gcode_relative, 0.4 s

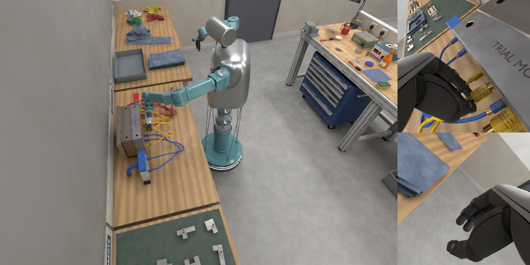R 274 -504 237, 0 0 -100, 35 -94 0, 28, tips 15 26 124, 21 68 125, 4 68 125. L 527 432 151, 17 2 -99, 33 -94 3, 5, tips 14 -37 124, 20 -57 125, 2 -57 126. Base. Camera 40 1416 1305, 9 -64 -76, -99 -11 -2

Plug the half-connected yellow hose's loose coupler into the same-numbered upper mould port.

T2 G91 G1 X6.5 Y-0.5 Z4.4 A-1.9 B4.7 C-0.2 S0.0
T2 M100 (thumb) -0.3 1.5 2.4
T2 M100 (index) 0.4 -1.4 0.6
T2 M100 (middle) -0.1 0.2 0.8
M100 (base) -0.2 0.0 0.1
